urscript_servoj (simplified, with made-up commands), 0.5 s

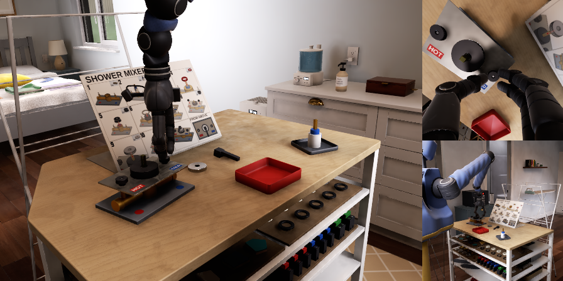R joints 117 1 -140 93 -41 24 -123, 781 42 104, 2 -2 -100, 55 -84 3, 19, tips 0 -21 175, 15 20 177, -15 21 177. Torso joints 742. Camera 233 694 420, 50 -80 -33, -85 -52 -4
servoj([2.0441, 0.0254, -2.4416, 1.6214, -0.7177, 0.4251, -2.1502])
rq_move(223)
set_thumb([0.000, -0.021, 0.175])
set_index([0.015, 0.020, 0.177])
set_middle([-0.015, 0.021, 0.177])
set_torso([0.742])

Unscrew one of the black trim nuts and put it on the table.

servoj([1.9469, 0.1003, -2.2746, 1.5711, -0.9356, 0.3891, -1.2400])
rq_move(214)
set_thumb([0.000, -0.024, 0.176])
set_index([0.015, 0.023, 0.178])
set_middle([-0.015, 0.022, 0.178])
